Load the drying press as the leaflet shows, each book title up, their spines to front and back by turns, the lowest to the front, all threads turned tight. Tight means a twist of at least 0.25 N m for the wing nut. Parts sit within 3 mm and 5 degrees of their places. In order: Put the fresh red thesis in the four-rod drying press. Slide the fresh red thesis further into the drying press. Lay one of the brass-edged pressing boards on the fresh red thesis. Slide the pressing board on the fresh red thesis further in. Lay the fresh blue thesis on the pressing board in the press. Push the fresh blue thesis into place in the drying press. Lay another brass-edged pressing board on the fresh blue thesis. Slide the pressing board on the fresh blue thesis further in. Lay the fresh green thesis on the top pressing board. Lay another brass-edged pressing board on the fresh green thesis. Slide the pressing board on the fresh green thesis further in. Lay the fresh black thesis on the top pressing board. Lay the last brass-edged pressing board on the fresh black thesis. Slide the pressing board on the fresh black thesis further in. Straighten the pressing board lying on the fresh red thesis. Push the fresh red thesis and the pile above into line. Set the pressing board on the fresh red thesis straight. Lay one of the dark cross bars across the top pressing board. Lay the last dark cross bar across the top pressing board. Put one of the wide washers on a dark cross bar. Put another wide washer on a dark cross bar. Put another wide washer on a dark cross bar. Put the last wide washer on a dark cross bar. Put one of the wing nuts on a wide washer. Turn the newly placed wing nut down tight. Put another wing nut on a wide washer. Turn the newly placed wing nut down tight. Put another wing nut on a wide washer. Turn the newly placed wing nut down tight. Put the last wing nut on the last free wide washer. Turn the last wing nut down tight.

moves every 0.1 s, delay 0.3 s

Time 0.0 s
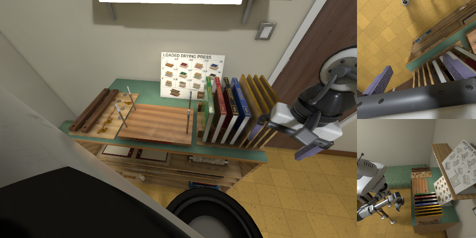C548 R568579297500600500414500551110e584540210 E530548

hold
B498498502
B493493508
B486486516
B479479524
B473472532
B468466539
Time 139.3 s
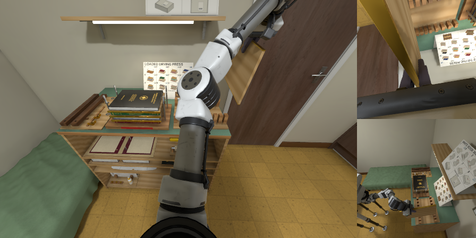C539 R570523398501581558400502499010e513534326 E500539

R429501501511489487500e426527502
R428505502511489486500e431532499
R428505502511489486500e434535494
R427505502511489486500e433529483
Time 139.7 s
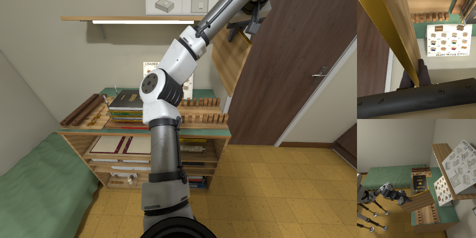C539 R548515393504570572402517489010e490535326 E500539

R428504501512489487500e435526476
R427503500512489487500e442530475
R428503500512489487500e452537478
R429506501512489486500e458542478
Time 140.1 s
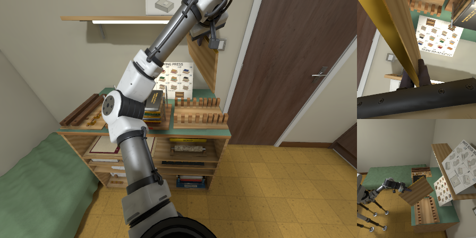C539 R519517394505557582410538479010e463548324 E500539

R430510501513488485500e462548477
R431516501514487483500e467553476
R434523501516485481500
R440533502517484479500e488577483
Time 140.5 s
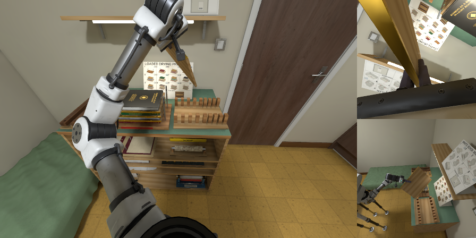C539 R490519394501543590423558473010e442561314 E500539

R448541502518483478500e500584485
R458549503519482477500e509584483
R465552503519482477500e517581481
R470554502519483477500e528580481
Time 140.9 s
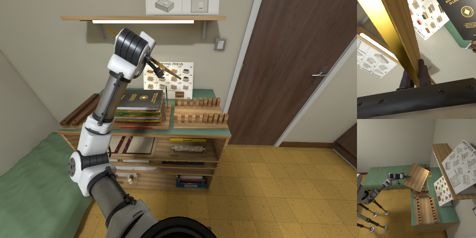C539 R464530395489524596449582474010e432586306 E500539

R472555501518483478500e536575481
R477556501515486482500e538567478
R484554501512491488500e535555475
R492544500507496494500e527540477
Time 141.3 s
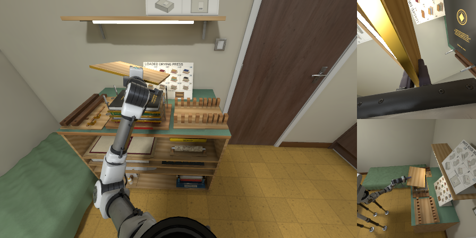C539 R449552396468506594484598488010e438620299 E500539

R497531500503498498500e518526483
R500514500
hold
hold
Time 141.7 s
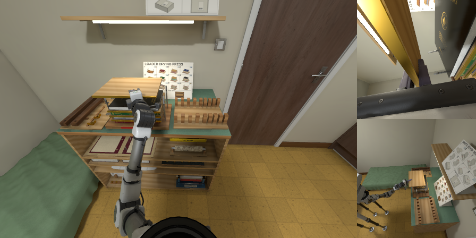C539 R443573396456501590501600500010e452642290 E500539

R500497499503500501500
hold
R500498500503500501500
hold
hold
